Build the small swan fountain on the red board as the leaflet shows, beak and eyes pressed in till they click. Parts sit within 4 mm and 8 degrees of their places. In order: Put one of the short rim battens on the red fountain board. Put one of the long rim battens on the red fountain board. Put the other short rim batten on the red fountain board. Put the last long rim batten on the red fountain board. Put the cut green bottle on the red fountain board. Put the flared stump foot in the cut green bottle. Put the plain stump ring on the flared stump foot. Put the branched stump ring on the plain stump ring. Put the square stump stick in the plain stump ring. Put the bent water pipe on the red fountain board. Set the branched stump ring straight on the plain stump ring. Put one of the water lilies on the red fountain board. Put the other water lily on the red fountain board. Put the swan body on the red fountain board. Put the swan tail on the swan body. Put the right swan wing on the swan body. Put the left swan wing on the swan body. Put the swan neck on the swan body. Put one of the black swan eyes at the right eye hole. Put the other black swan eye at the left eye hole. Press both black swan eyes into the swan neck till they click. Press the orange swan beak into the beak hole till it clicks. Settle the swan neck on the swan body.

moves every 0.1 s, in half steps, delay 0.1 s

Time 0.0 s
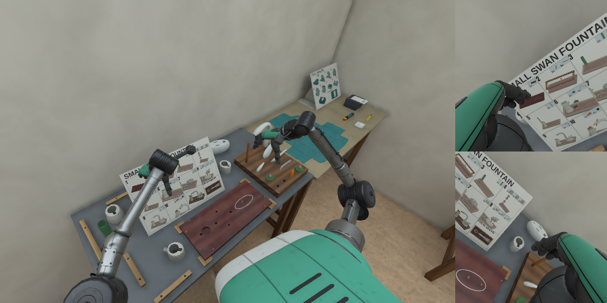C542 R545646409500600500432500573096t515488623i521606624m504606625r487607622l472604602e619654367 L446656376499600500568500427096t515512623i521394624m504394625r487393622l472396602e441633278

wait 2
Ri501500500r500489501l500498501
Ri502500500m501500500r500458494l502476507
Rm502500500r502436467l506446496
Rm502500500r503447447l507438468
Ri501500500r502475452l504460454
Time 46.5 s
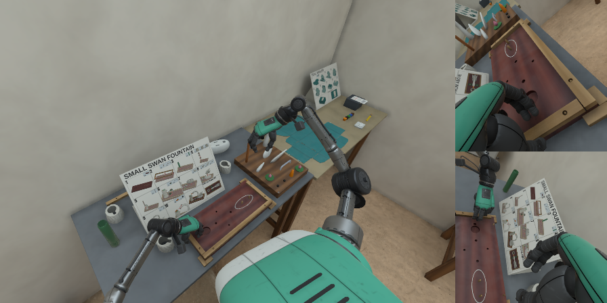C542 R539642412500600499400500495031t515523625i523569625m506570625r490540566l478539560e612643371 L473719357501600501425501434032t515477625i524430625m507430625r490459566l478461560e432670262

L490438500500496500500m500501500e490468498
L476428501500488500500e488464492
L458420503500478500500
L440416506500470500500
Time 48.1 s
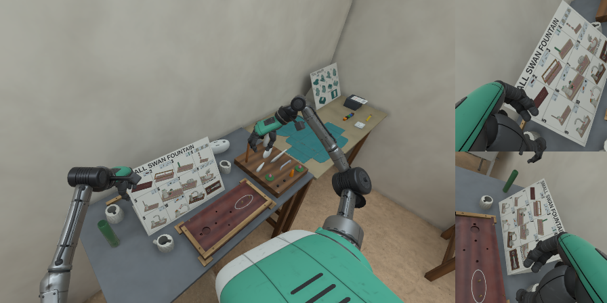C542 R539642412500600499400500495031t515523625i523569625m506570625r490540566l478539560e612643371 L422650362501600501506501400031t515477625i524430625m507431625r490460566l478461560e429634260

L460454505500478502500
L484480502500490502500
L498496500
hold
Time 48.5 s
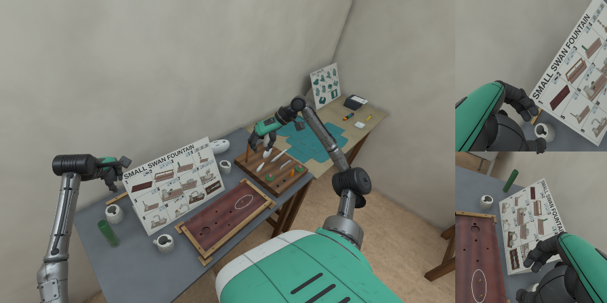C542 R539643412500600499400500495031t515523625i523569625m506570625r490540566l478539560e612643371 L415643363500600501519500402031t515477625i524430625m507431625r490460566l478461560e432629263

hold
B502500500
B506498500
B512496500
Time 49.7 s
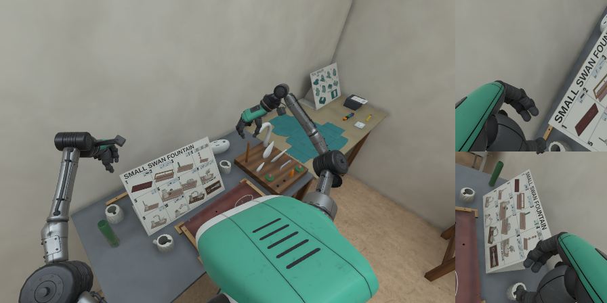C542 R527642435500600499400500495031t515523625i523569625m506570625r490540566l479539560e601643392 L403643386500600501519501402031t515477625i524430625m507431625r490460566l478461560e421629284

B531492500
B527492500
B521494501
B515496501
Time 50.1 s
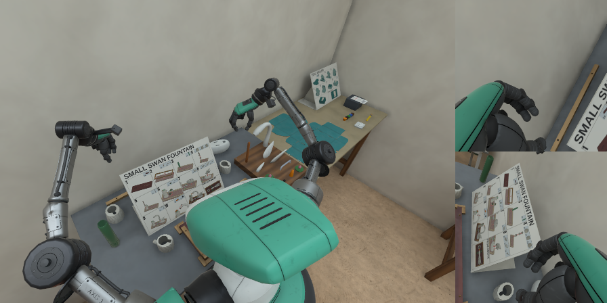C542 R520643447501600499400500495031t515523625i523569625m506570625r490540566l478539560e594643405 L397643397500600501519501402031t515477625i524430625m507431625r490460566l478461560e415629296

B509498500
hold
hold
hold
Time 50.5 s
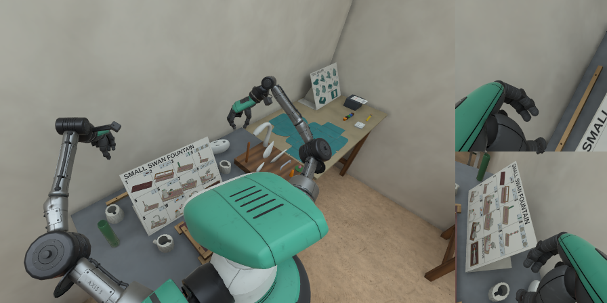C542 R518643449500600499400500494031t515523625i523569625m506570625r490540566l479539560e592643409 L395643400500600501519501402031t515477625i524430625m507431625r490460566l478461560e413629300

hold
hold
hold
hold
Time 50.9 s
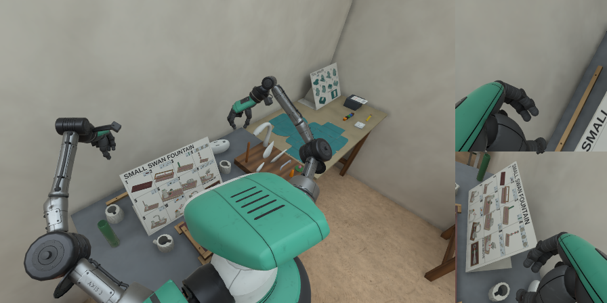C542 R519643449500600499400500494031t515523625i523569625m506570625r490540566l479539560e592643409 L395643400500600501519501402031t515477625i524430625m507431625r490460566l478461560e413629300

hold
R500504500e496510504 L500504500e500516506
R498520502e486536510 L500522502e493556520
R496538504e480560517 L498544504498500498500e489590530
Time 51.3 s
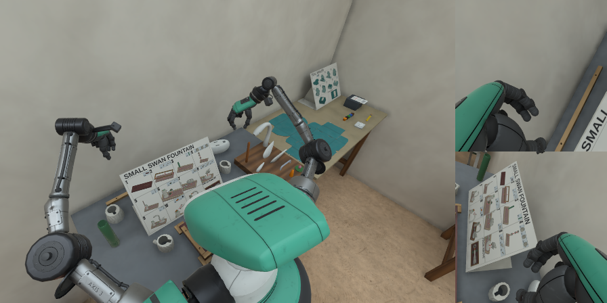C542 R519643449500600500400500494031t515523625i523569625m506570625r490540566l478539560e592644409 L395643400500600501519501402031t515477625i524430625m507431625r490460566l478461560e413630300

R496548504498500498500e478576519 L494554504e489602532
R498546502e475580521 L498548502e491598532
R502534498500500500500e473574521 L502530498e495584532
R506514494502500500500e472556517 L504510494500500502500e503560530
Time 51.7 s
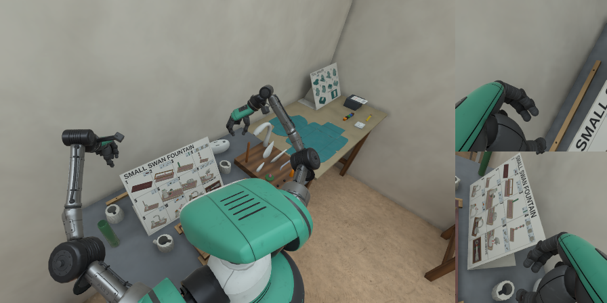C542 R518654450501600498400501495031t515523625i523569625m506570625r490540566l478539560e587659413 L395655401501600500519500402031t515477625i524430625m507431625r490460566l478461560e410651307

R506498494e478530511 L504496494e509530520
Re492506502
R502498498500500500500 L504500498
L502502500500500500500
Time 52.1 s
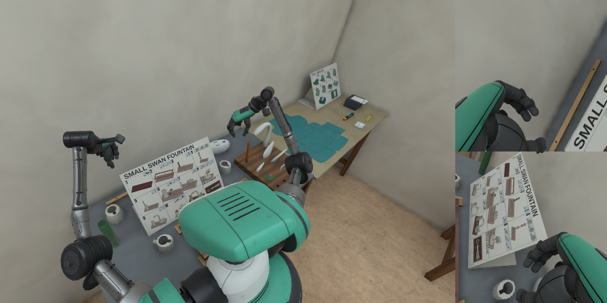C542 R519654449500600499400500495031t515523625i523569625m506570625r490540566l478539560e583666415 L395654400500600501519501402031t515477625i524430625m507431625r490460566l478461560e411659311

hold
Le498496494
R500500498 Le492482482
Le487470474
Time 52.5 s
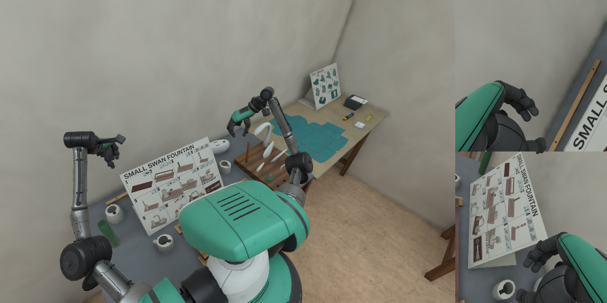C542 R519654449500600499400500495031t515523625i523569625m506570625r490540566l478539560e583666415 L395655400500600501519501402031t515477625i524430625m507431625r490460566l478461560e411659311

Le487468472
Le491468474
Le493464474
Le495462474
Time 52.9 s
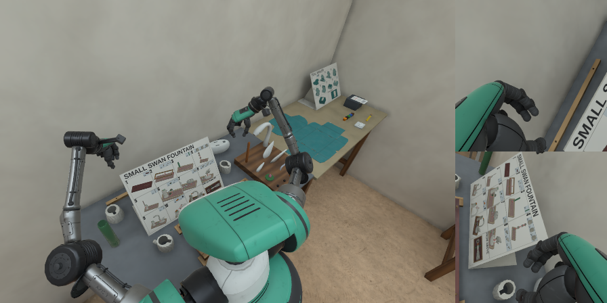C542 R519654449501600499400500495031t515523625i523569625m506570625r490540566l478539560e583666415 L395655400500600500519501402031t515477625i524430625m507431625r490460566l478461560e408652305

Le497464478
hold
hold
hold
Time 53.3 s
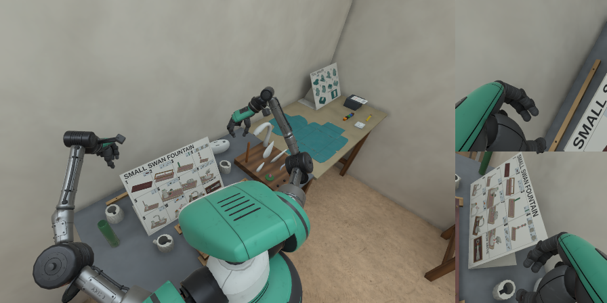C542 R519654449500600499400500495031t515523625i523569625m506570625r490540566l478539560e583666415 L395655400500600501519501402031t515477625i524430625m507431625r490460566l478461560e408645301

L500470500
L500438500e518460516
L500414500
L494406500500496500500
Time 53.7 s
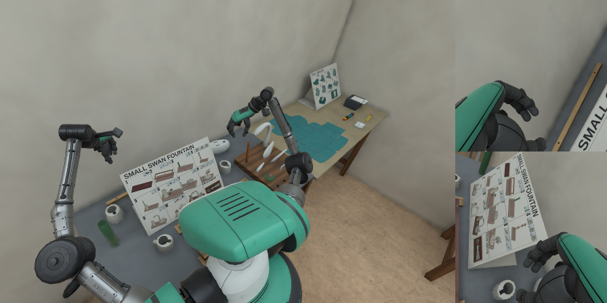C542 R519654449501600499400501495031t515523625i523569625m506570625r490540566l479539560e583666415 L395646400500600501519501402031t515477625i524430625m507431625r490460566l478461560e410641303

L474416505500486500500
L452442507500474502500
L438486506498468502500
L436528506500466502500
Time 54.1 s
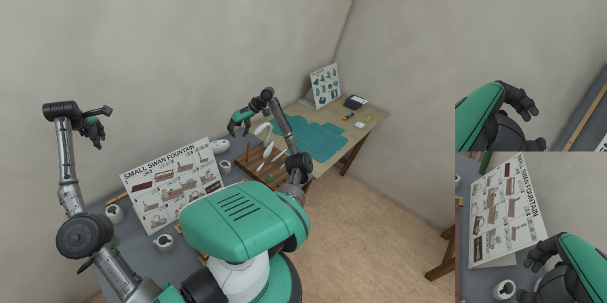C542 R519654449501600499400500495031t515523625i523569625m506570625r490540566l478539560e583666415 L388631401500600501532501405031t515477625i524430625m507431625r490460566l478461560e421629312

L448566507500474502500
L462592503500482500500
L474602503500488500500e443558460
L482604500500490502500e453550459
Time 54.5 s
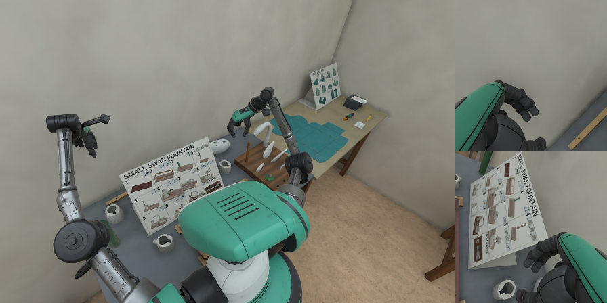C542 R519655449501600499400500495031t515523625i523569625m506570625r490540566l478539560e583666415 L378646402500600500548500412031t515477625i524430625m507431625r490460566l478461560e418635312

Re500500500 L486602500500490500500
L484602500500492500500
L482606502500492500500
L482600504502490500500e483540480
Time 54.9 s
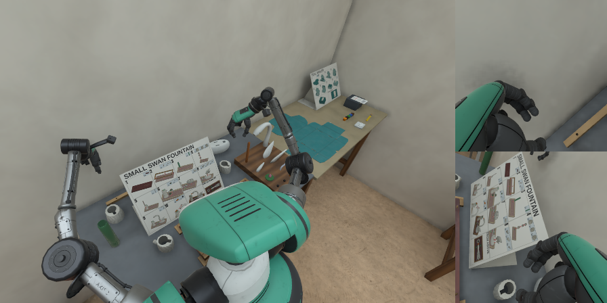C542 R519655449501600499400500495031t515523625i523569625m506570625r490540566l479539560e583667415 L374669402499600500554500416031t515477625i524430625m507431625r490460566l478461560e409647305

L484602502500490500500
L484600500500492500500
L484604500500492500500
L484604502500492500500
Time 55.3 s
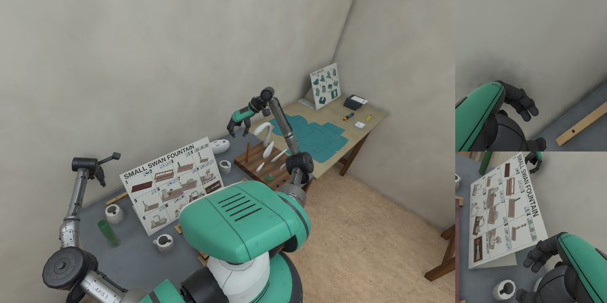C542 R519654449500600499400500495031t515523625i523569625m506570625r490540566l478539560e584666415 L371691403500600500560500420031t515477625i524430625m507431625r490460566l478461560e406656302

L484602502500490500500e498538502
L484598500502490500500e500534502
L488586500
L494566500500496500500
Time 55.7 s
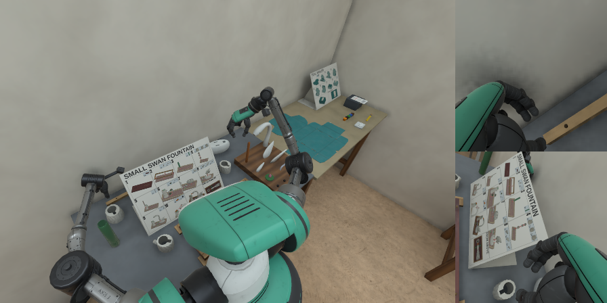C542 R519654449501600499400501495031t515523625i523569625m506570625r490540566l479539560e583666415 L367714403500600500565500424031t515477625i524430625m507431625r490460566l478461560e406665302

L498538498m500499500
L500512500
hold
hold
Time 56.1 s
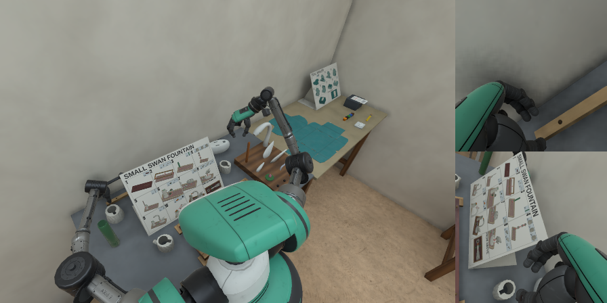C542 R519654449501600499400500495031t515523625i523569625m506570625r490540566l478539560e584666415 L366721403500600500566500425031t515477625i524430625m506431625r490460566l478461560e407669303

L502516498
L502532498502500502500
L502540498
L502534498500500500500
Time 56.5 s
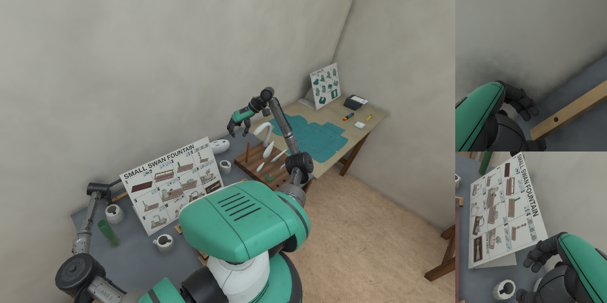C542 R519654449501600499400500495031t515523625i523569625m506570625r490540566l479539560e584666415 L367725403499600501566501425032t515477625i524430625m507430625r490460566l478461560e407671302

L500520500
hold
Lt500499499
hold
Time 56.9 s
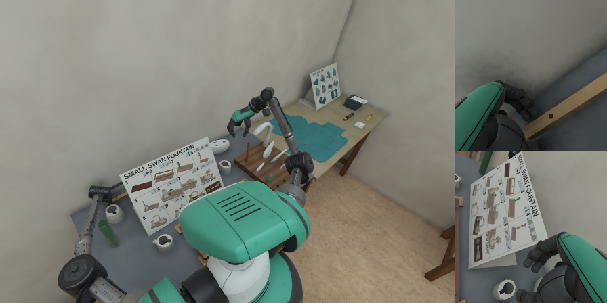C542 R519654449500600499400500495031t515523625i523569625m506570625r490540566l479539560e584666415 L367728403499600501566501425032t515477624i524430625m507430625r490460566l478461560e407673303

Lt500495499i500501500m500502500
Lt500495500i500504500m500505500
hold
Lt500496500i500504500m500505500
Lt500495500i500504500m500505500
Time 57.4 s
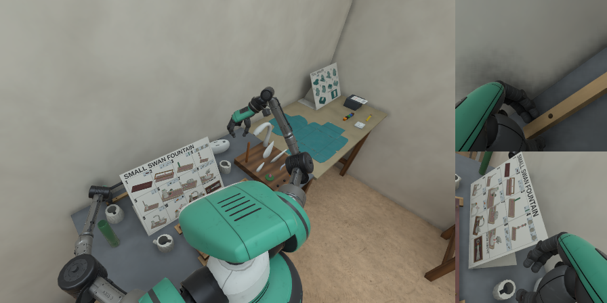C542 R519654449500600499400500495031t515523625i523569625m506570625r490540566l479539560e584666415 L367728403500600501566501425025t515475624i524434625m506434625r490460566l478461560e407673303

Lt500495500m500505500
Lt500495500i500504500m500505500
Lt500494500i500504500m500505500
Lt500494499i500504500m500505500
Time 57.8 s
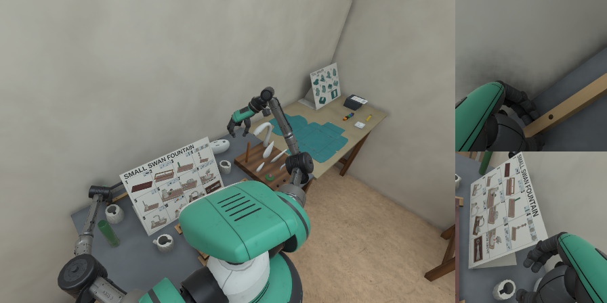C542 R519654449500600499400500495031t515523625i523569625m506570625r490540566l479539560e584666415 L367728403500600501566501425018t515472625i524438625m507440625r490460566l478461560e407673303

Lt500498500i500504501m499500500
Lt500498499i500504500m500499499
Lt501494499i500500499m500503499
Lt501489497i499502498m500506498r500500498l500500498
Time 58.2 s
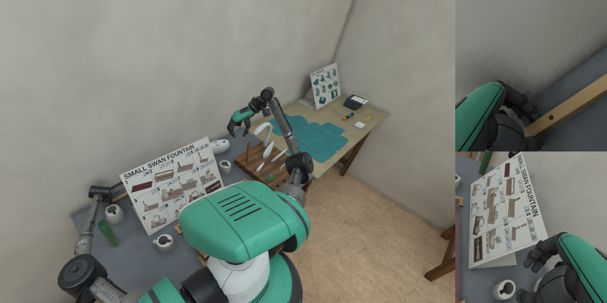C542 R519654449500600499400500495031t515523625i523569625m506570625r490540566l479539560e584666415 L367728403500600501566501425016t515471625i524441626m506440625r490460566l478461560e407673303

Lt501485496i499504498m500507498r500500497l501500497
L496504496t501485496
L479504481m499507497r500500497l501499497
L459504463r500500497
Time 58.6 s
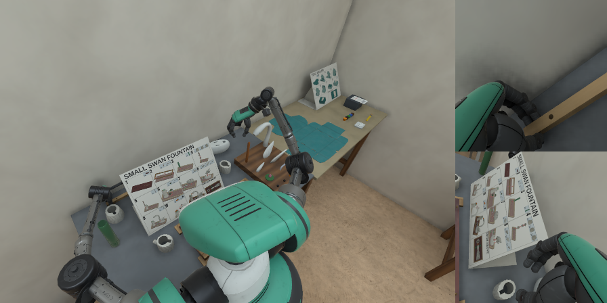C542 R519654449500600499400500495031t515523625i523569625m506570625r490540566l478539560e584666415 L366728403499600501566501425013t515469625i524441625m507441626r490460563l479461557e407673303

L447506451i499505498l501500498
L445506447r500500497l500500498e487496468
L443506446e487496468
L443508446498498500500r500499497l500500498e489500472
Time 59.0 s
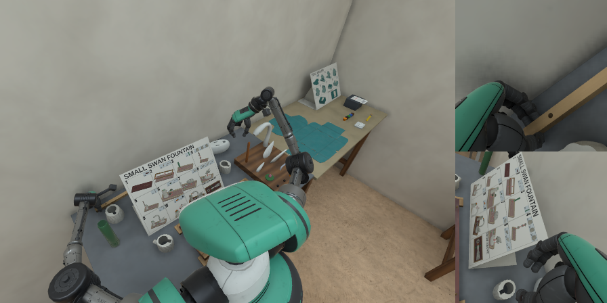C542 R519654449500600499400500495031t515523625i523569625m506570625r490540566l479539560e584666415 L356728393499600501566501425013t516469625i524440625m506441626r490460560l479460554e404673297

L445508449
L449508453t499488496r500499498l500499498
L467508469
L488508486
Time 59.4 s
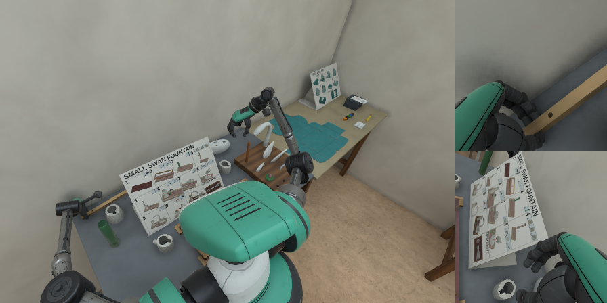C542 R519654449500600499400500495031t515523625i523569625m506570625r490540566l478539560e583666415 L345728384500600501567501425013t516469624i524440625m506441625r490459557l478460552e403673292

Lt498488497r500499499l500499499
hold
hold
Le498488500
